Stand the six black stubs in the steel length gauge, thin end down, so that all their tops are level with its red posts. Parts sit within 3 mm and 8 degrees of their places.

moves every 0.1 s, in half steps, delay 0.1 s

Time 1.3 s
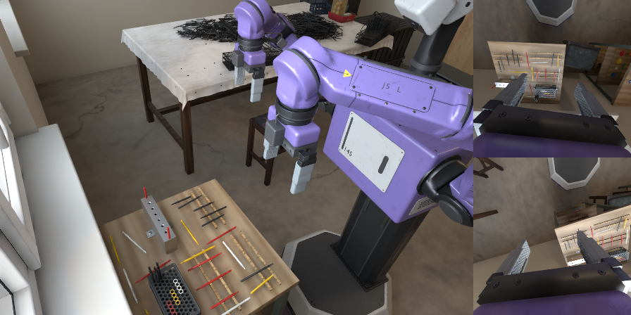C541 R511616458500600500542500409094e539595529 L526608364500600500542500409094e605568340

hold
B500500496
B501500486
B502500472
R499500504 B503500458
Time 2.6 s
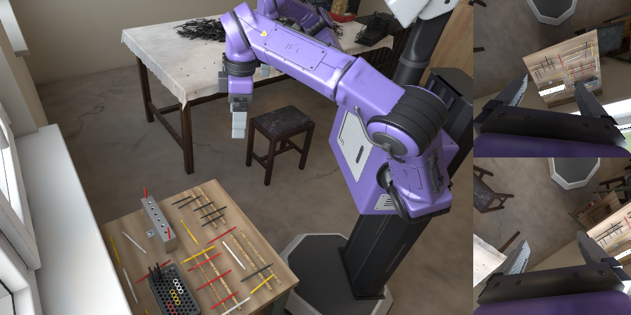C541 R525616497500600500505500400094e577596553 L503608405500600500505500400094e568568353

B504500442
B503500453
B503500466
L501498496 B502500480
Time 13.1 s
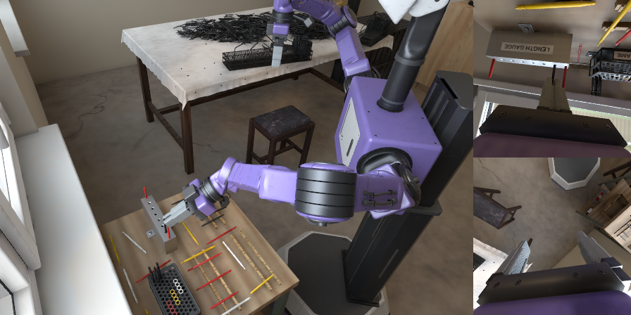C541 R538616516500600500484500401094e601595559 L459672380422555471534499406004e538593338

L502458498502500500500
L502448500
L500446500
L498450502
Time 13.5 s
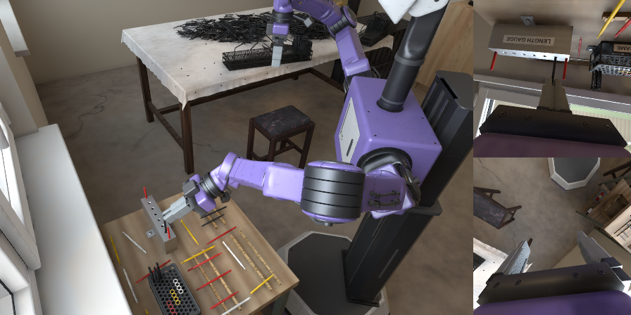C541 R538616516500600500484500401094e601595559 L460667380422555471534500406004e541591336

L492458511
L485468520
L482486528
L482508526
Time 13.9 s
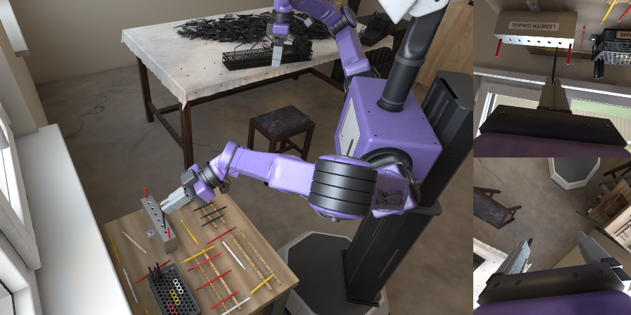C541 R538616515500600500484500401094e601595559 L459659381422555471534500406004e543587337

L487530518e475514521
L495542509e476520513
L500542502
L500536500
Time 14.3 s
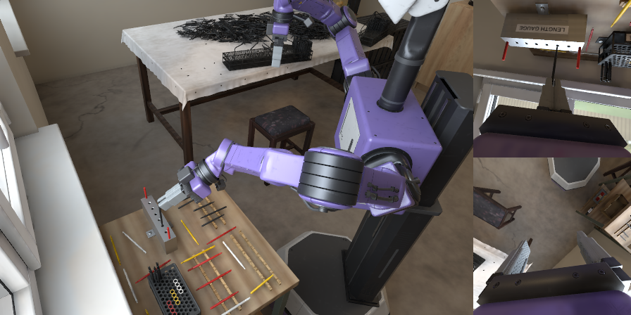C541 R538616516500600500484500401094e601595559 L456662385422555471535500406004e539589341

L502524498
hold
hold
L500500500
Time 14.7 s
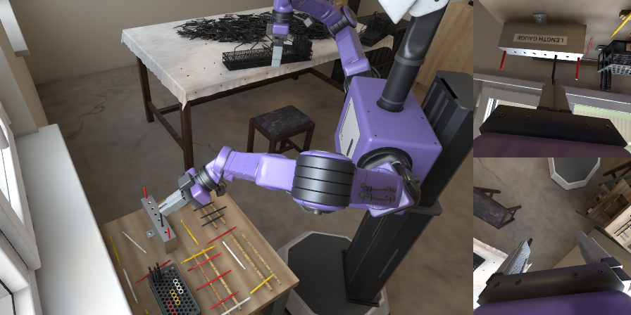C541 R538616516500600500484500401094e601595559 L456667385422555471534500406004e537590342

hold
hold
L500504502
L500508502498500500500
L500512502
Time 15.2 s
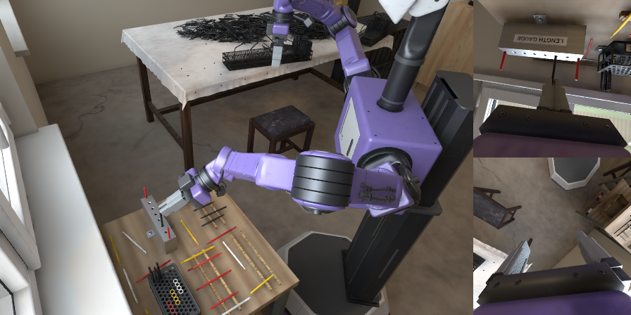C541 R538616516500600500484500401094e601595559 L456667385422555471534500406004e537590342

L500514500
L500500500
hold
L498500498
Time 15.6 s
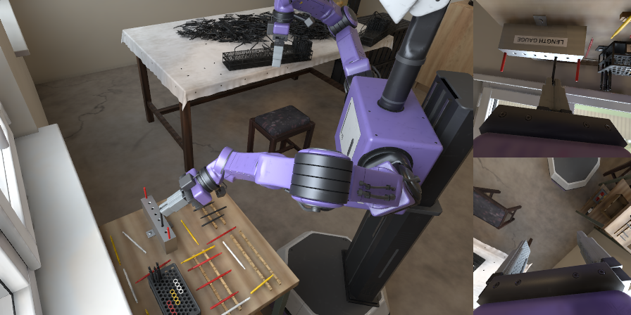C541 R539616516500600500484500401094e601595559 L456667386421554471534499406004e536591343

hold
hold
hold
L500488500
L500474500502500500500
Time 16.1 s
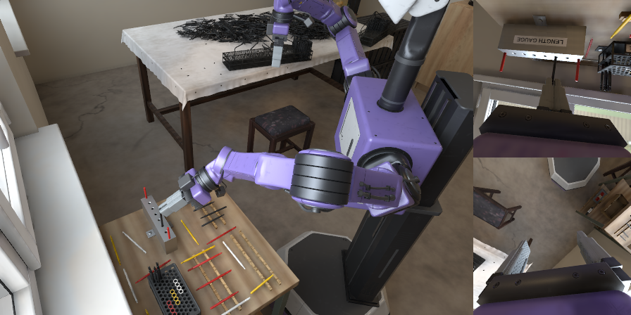C541 R538616516500600500484500401094e601595559 L456667385422555471534499406004e537590343

L500460500
L500452502
L493456509
L485466520
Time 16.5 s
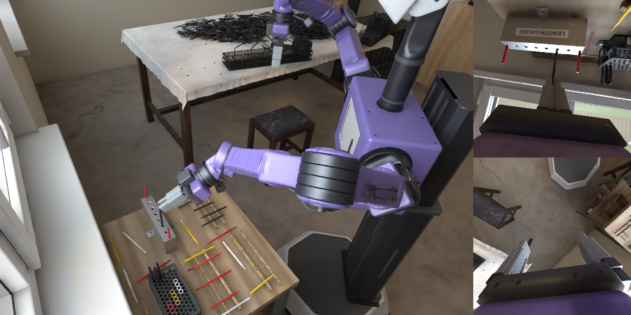C541 R538616515500600500484500401094e601595559 L456662385422555471534500406004e539588341

L482488526
L482508528
L489524519
L495530509e482516512
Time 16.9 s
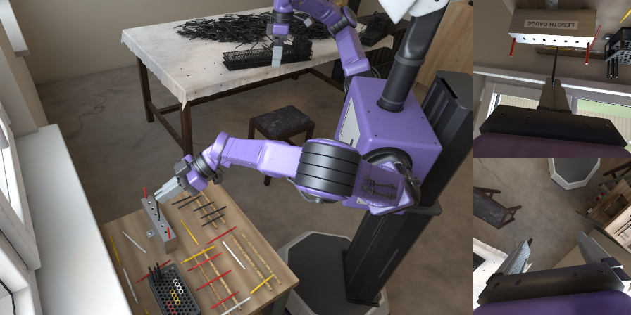C541 R538616516500600500484500401094e601595559 L454659389422555471535500406004e538587345

L500538502e483520504
L500540500
L500538500
L500528500
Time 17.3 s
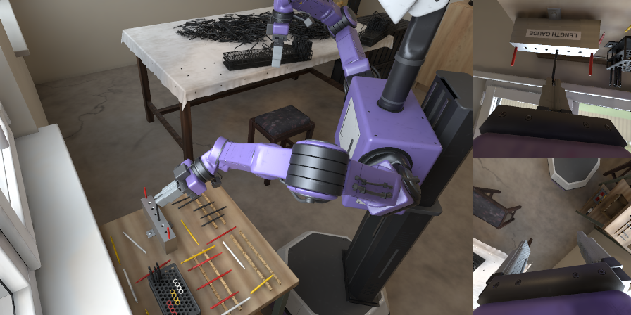C541 R538616515500600500484500401094e601595559 L453663390422555471534500406004e535590347

L500516500
hold
hold
hold
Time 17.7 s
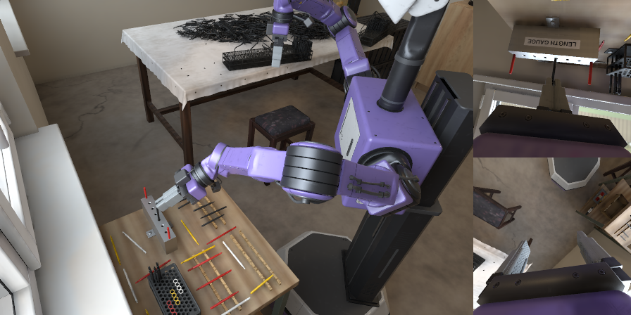C541 R538616515500600500484500401094e601595559 L453668390422555471534500406004e534591348

L500502500
L500506500
L500510498498500500500
L500512498
L502514500
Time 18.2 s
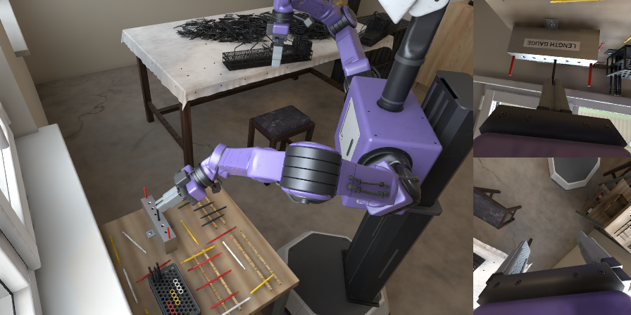C541 R538616515500600500484500401094e601595559 L453669390422555471534499406004e533591348

L502514500
L500514500
L500512500
L500512500
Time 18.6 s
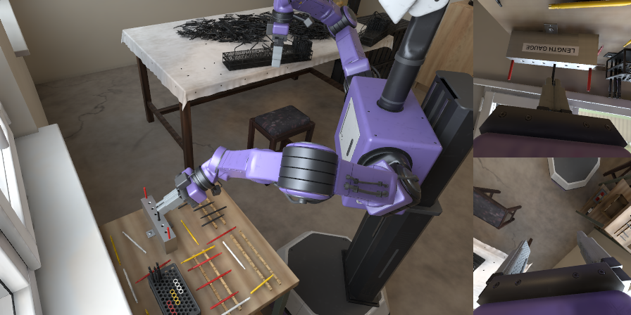C541 R538616516500600500484500401094e601595559 L453672390422555471534499406004e533592349

L500512500
L500514500
L500514500
L502512500
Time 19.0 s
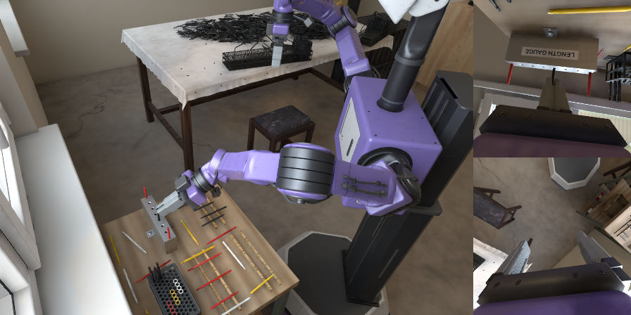C541 R538616516500600500484500401094e601595559 L453674390422555471534499406004e532593349

hold
hold
hold
L500500498500500498510
L500500500500500498509
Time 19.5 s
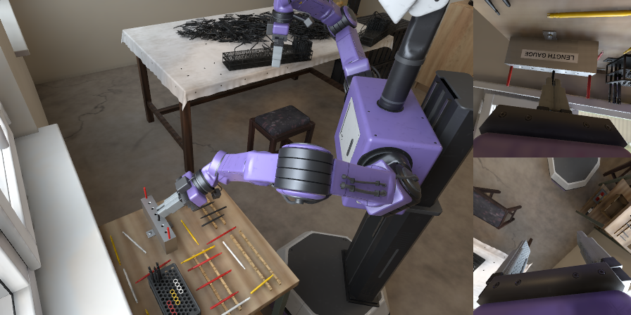C541 R538616516500600500484500401094e601595559 L453675390422555471534499406004e531594350

hold
L500500500
hold
hold
L510492503500502502500
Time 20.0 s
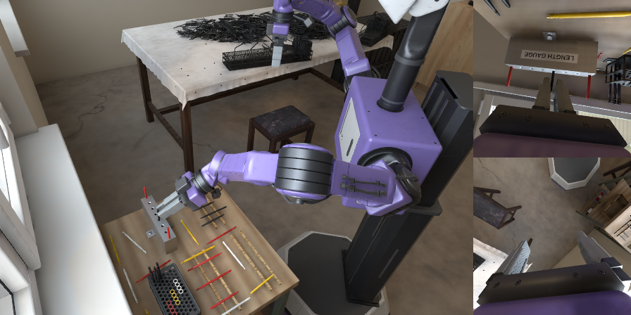C541 R538616516500600500484500401094e601595559 L453675390422555471534499406013e531593350

L521484507496504499500
L537474513481514491500
L548470519465526479500e520468501
L552470521446540468500e524464503
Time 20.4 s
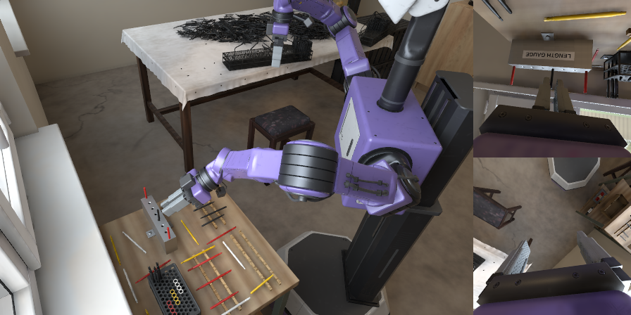C541 R538616515500600500484500401094e601595559 L457672392422556471530493405013e533591349

L552474521435550461509e524464505
L550482521429558456500e521466511
L549486523428560454500e519470511
L549492525428564452500e514478512
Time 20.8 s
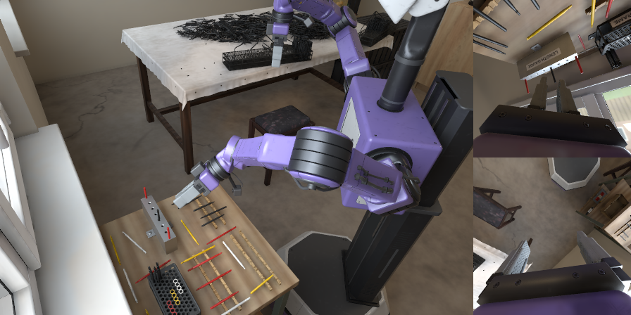C541 R538616515500600500484500401094e601595559 L466668395427562472495454411022e537585350

L549496527430566452500e511484512
L549502525432568452500e507488509
L549504525436570455500e503492508
L549508525438572455500e499496506
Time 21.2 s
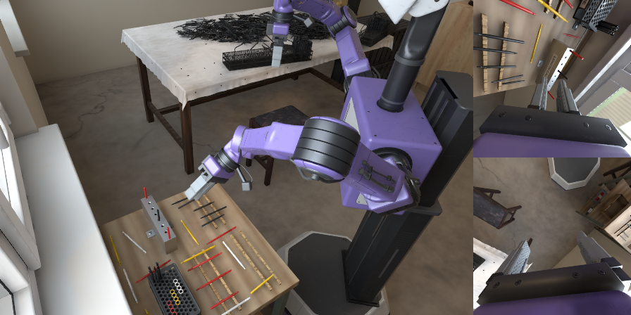C541 R538616516500600500484500401094e601595559 L475667400434570471450431447022e539582352

L549512527438574453500e495502505
L549516527440576453500e493506507
L549518527442578454500e491510505
L547520525446578454500e487512504
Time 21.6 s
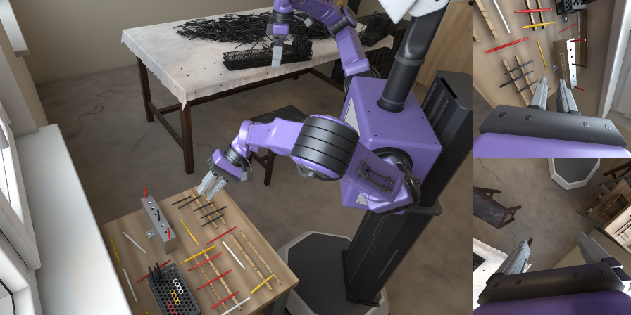C541 R538616516500600500484500401094e601595559 L483670404442577472420440502022e538582353

L545524524448580454500e483516504
L543530522450582455500e479522503
L541536522452582455500e477528505
L536546519459576460500
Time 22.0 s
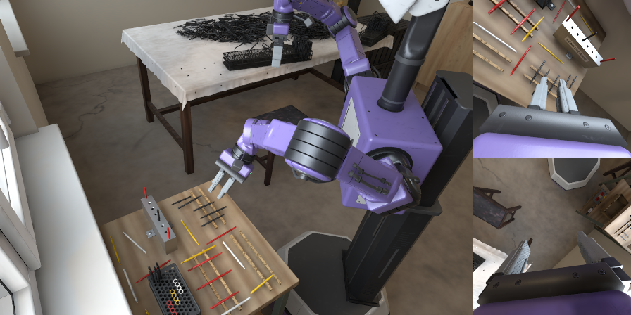C541 R538616516500600500484500401094e601595559 L491674408450582473422472556022e536584354

L528552514466564467500
L519550509479544477500
L511542506488526486500
L504526503
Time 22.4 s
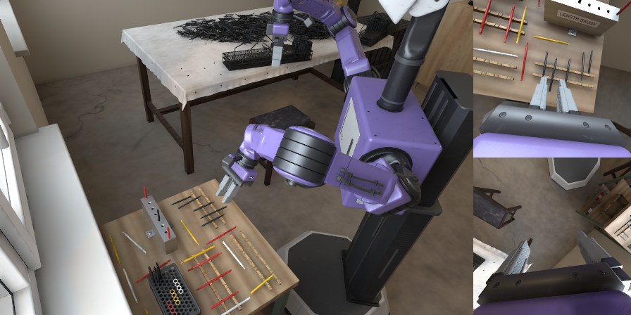C541 R538616516500600500484500401094e601595559 L496682411457586473444498583022e532590356

hold
hold
hold
L498514502500500500496
L497530504e486520510
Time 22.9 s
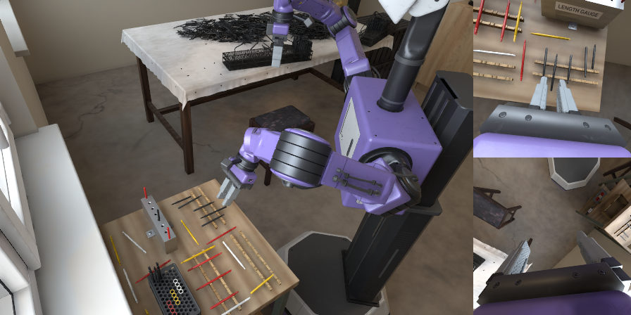C541 R538616516500600500484500401094e601595559 L496685411457586473446500584022e530591356

L497542504e482526514
L497540504e484524514
L500532502e488518511
L500522500
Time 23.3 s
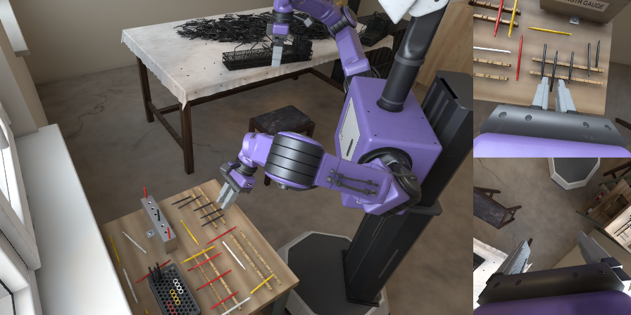C541 R538616516500600500484500401094e601595559 L495691412457586473446500584018e528595358

hold
hold
hold
L500500500
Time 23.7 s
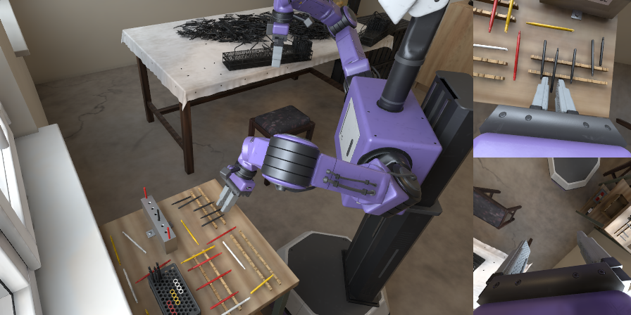C541 R538616516500600500484500401094e601595559 L495693412457586473446500584018e527596359

hold
L500500500500500500482
hold
hold
hold
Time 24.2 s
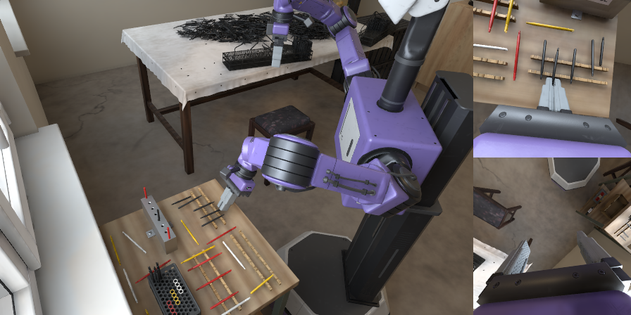C541 R538616516500600500484500401094e601595559 L495693412457586473446500584004e527596359

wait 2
L498488500500498500500
L494474497504494503500
L483456494511480512500
L471446490519462521500
L461442487530440532500e520468489
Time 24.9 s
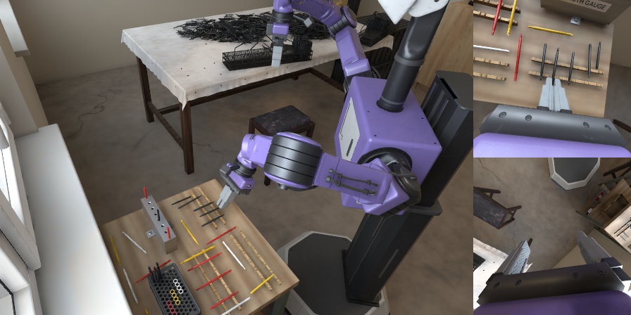C541 R538616516500600500484500401094e601595559 L495691412457586473445498583004e528594358

L458446486539426540500e519470493
L458454484546420545500e519472497
L456458484548418547500e518474502
L456460484552420548500e516478502
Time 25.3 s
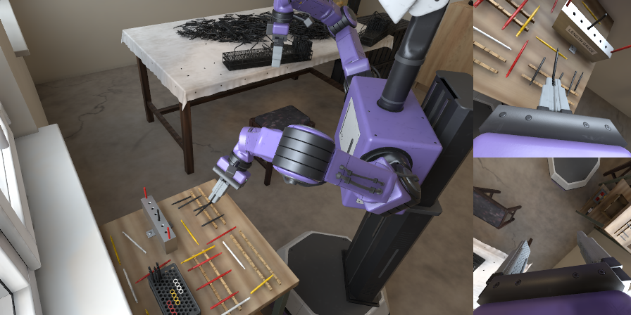C541 R538616516500600500484500401094e601595559 L487681409450582472420468551004e532589356

L454462484554420548500e514480502
L452464483558424548500e514482500
L452466483560424549500e512486502
L452468483562428549500e508490499
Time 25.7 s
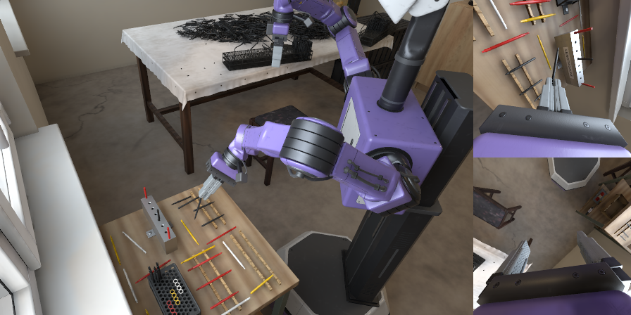C541 R538616516500600500484500401094e601595559 L479674406440575471422437496004e535585357

L450468481564428549500e506492499
L450468481566432549500e505494497
L450470481568434550500e503498494
L450472481570436550500e501502494
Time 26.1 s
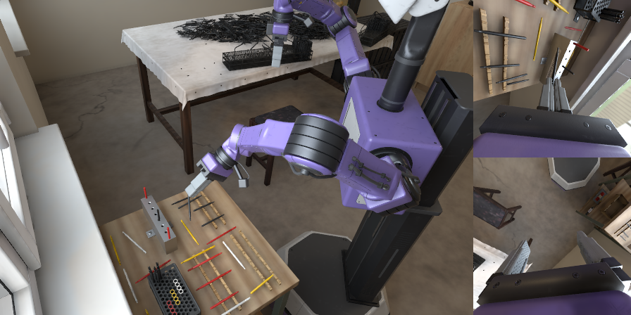C541 R538616516500600500484500401094e601595559 L472669404433568471451430449004e536583356

L448472481572438550500e499506492
L448474481574440549500e495510489
L446476480576444549500e494514487
L442478478569450544500e492518487
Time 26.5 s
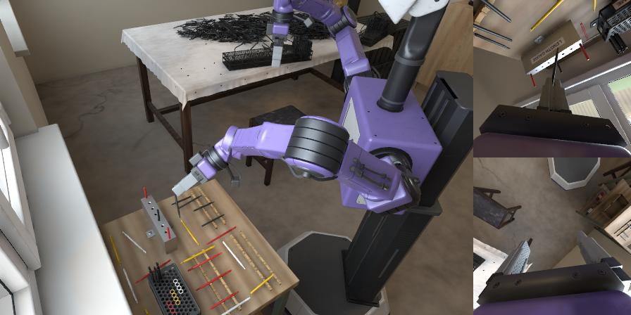C541 R538616516500600500484500401094e601595559 L462664400425558470502456410004e536584355

L440482478559460538500
L448492479541474526500
L460502482524486515500
L477506489
